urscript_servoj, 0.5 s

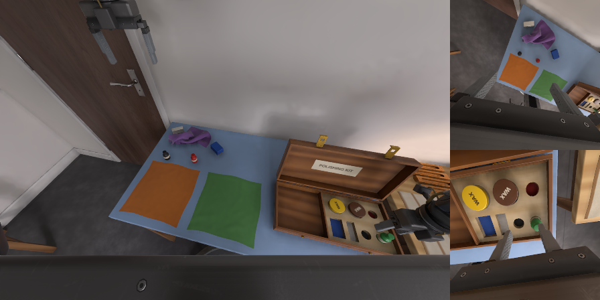R joints 78 102 -95 131 -75 -9 126, 226 -539 102, 0 0 -100, -15 -99 0, 54. L joints 137 7 -146 58 -83 62 120, 600 265 470, 0 0 -100, 0 -100 0, 110. Torso joints 736. Base. Head 0 52. Camera 125 0 645, 62 0 -78, 0 -100 0
servoj([1.3675, 1.7789, -1.6643, 2.2887, -1.3160, -0.1592, 2.2044]) # right
rq_move(130) # right
servoj([2.3861, 0.1211, -2.5422, 1.0111, -1.4532, 1.0893, 2.0984]) # left
rq_move(0) # left
set_torso([0.736])
set_base([0.000, 0.000, 0.0000])
set_head([-0.0015, 0.9013])

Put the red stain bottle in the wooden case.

servoj([1.3603, 1.4548, -1.5877, 2.4403, -1.4416, -0.1905, 2.4674]) # right
servoj([2.3844, 0.1202, -2.5446, 1.0089, -1.4525, 1.0914, 2.0971]) # left
set_base([0.000, 0.000, 0.0002])
set_head([-0.0001, 0.9010])
